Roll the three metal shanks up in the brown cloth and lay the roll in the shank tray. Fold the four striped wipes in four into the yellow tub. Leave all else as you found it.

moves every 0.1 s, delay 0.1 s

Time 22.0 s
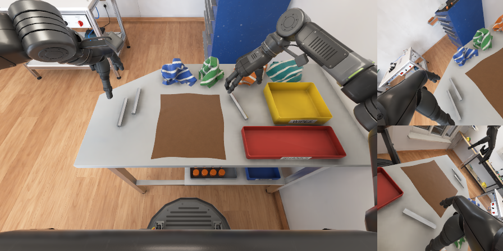C558 R555610364509599511403511478096t515488623i523606624m506606625r490540566l478539560e605564298 L448585345500600500499500400096t515512623i523394624m506394625r490460566l479461560e379534279 E500555

R502492492494495504500
R500495494496497503500
R500496496498498502500
hold
hold
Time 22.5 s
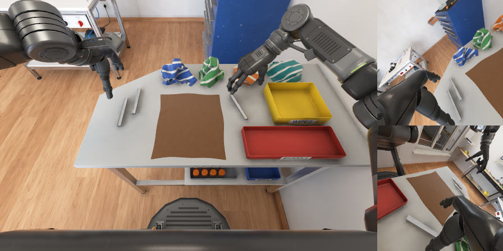C558 R555607359500600500405500469096t515488623i523606624m506606625r490540566l478539560e605563299 L448585345500600500499500400096t515512623i523394624m506394625r490460566l479461560e379534279 E500555

hold
hold
hold
R500498499
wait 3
Rt500504501i500492501m500496500 L499499500500503500500t500496501i501507501m500504500
Rt500510501i500487501m500490500 L497500501500507500500t500490501i501513501m500510500
R500500499t500511501i501486501m500488500 L496501501500510500500t500489501i500514501m500512500
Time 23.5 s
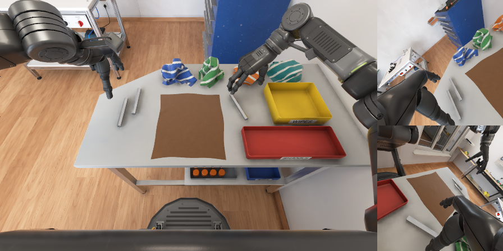C558 R555607359500600500405500469096t515488623i523605624m506606625r490540566l478539560e604563299 L448585345500600500499500400096t515512623i523395624m506394625r490460566l479461560e379534279 E500555

R500501499t500512500i501488500m500488500 L496502501500511500500t500488500i500512500m500512500
R500502499t500512500i500489500m500488500 L495503502500512500500t500488500i500511500m500512500
R500502499t500512500i500489500m500488500 L494504503500514500500t500487500i500511500m500512500
R500502499t500513500i500488500m500488500 L494506503501515500500t500487500i500511500m500512500
R500502499t500512500i500488500m500488500 L494506503501516500500t500488500i500512500m500512500
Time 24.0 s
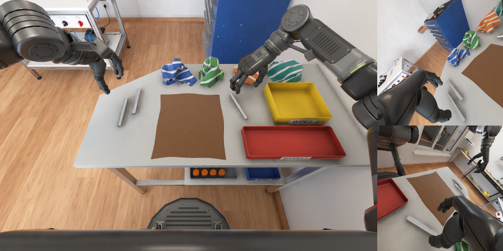C558 R555608359500600500405500469061t515508624i524582626m506586625r490540566l478539560e604563299 L445587346500600499478499403061t515492624i524418626m506414625r490460566l479461560e376537275 E500555

R500503499t500510500i500494500m500488500 L494507503500517500500t500490500i500505500m500512500
R501503499t500509500i500495500m500495500 L494507503500518499500t500491500i500506500m500505500
R501504499t500502500m500495500 L494509503500519499500t500498500m500505500
R501504499t500503500 L493509503500519500500t500497500
R500504499t500503499i500497499m500497499 L493510503500520500500t500493499i499505499m500505499r500500499l500500499
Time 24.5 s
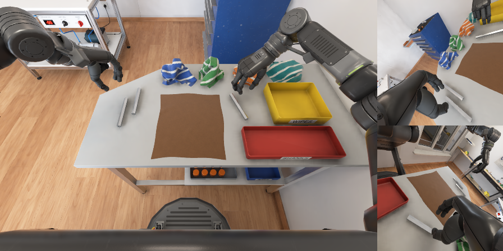C558 R555609359500600500405500469034t515522624i524570626m506572625r490540566l478539560e604564299 L442591348500600500449500414033t515477624i524430626m506428625r490460566l479461560e374540272 E500555

R500504499t501513497i499493498m500494498r500500498l501501498 L494511504501520500500t500499500i500500499m500501500r500499500l501500500
R500505499t500501500i500499500m500499500r499500500l501500500 L494512503501520500500t499500500i500499500
R501505499i500503501m501501501 L494512503500520500500t500502500e502504505
R501505499r500500501l500500501 L494512503500519500500t500501500
R501506498i500502500 L495512503501519500500
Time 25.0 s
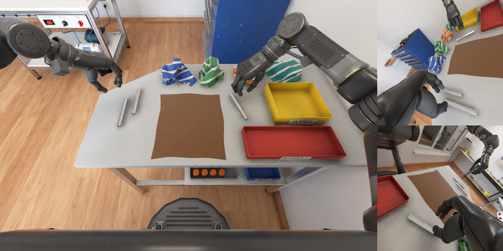C558 R555612359500600500405500469026t515527624i524567625m506568625r490540566l479539559e604565299 L439597350500600500423500436030t515475624i524431625m506431625r490459566l479461560e374543273 E500555

R500506499m500501500 L496513502501519500500
R500506499 L496514501500518500500
R500506499 L497514501500517500500
R501506499 L497514501500516500500
R501506499 L498514501500515500500
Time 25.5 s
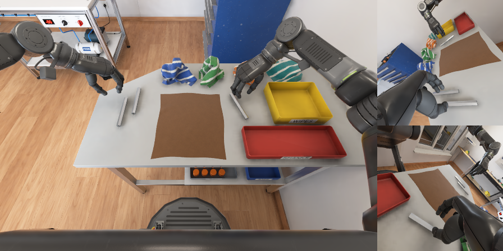C558 R555615359500600500405500469030t515525624i524569625m507570625r490540566l479539560e604567299 L436604352500600500407500464030t515476624i524431625m506431625r490459566l479461560e377547278 E500555

R500506499 L499515500500514501500
R500507499e498500501 L500517500500513501500
R501509499 L500519499500512500500
R501510499 L500524499500511500500
R500512498 L500528499501510500500e508511509
